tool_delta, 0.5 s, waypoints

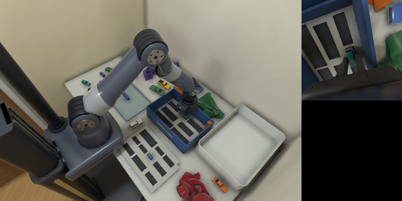R 188 848 554, 0 100 0, 77 0 63, 24. Base. Camera 1690, 0 80 60, 100 1 0

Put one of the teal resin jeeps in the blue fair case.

R500502510500500500495 B500500500
